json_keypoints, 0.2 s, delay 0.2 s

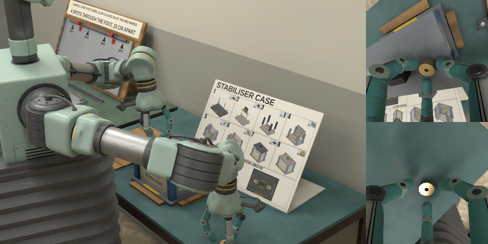R 437 -286 26, 0 0 -100, -95 -31 0, 42, tips 0 -29 147, 25 15 146, -25 15 147. L 389 126 147, 7 -20 -98, -36 91 -21, 32, tips 0 24 146, 21 -12 145, -21 -12 145. Base. Camera -61 -1397 909, 30 86 -41, 94 -35 -3
{"right": {"points": [437.8, -286.4, 146.3, 466.7, -276.6, 26.2, 407.8, -296.0, 26.5], "thumb": [0.0, -29.2, 146.9], "index": [24.7, 14.5, 146.5], "middle": [-25.2, 14.6, 147.0]}, "left": {"points": [380.5, 149.8, 264.6, 379.8, 150.2, 141.8, 398.4, 102.7, 152.6], "thumb": [0.0, 23.9, 145.7], "index": [20.8, -12.1, 145.4], "middle": [-21.1, -12.2, 145.5]}, "base": [0.0, 0.0, 0.000]}

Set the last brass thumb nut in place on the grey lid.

{"right": {"points": [437.8, -285.8, 135.9, 467.0, -275.9, 15.8, 407.7, -295.4, 16.0], "thumb": [0.0, -29.3, 146.9], "index": [25.3, 14.7, 147.2], "middle": [-25.3, 14.7, 147.0]}, "left": {"points": [379.5, 149.9, 263.9, 380.0, 147.0, 141.8, 396.1, 105.8, 151.2], "thumb": [0.0, 22.9, 146.1], "index": [18.7, -11.1, 145.3], "middle": [-18.9, -11.0, 145.4]}}
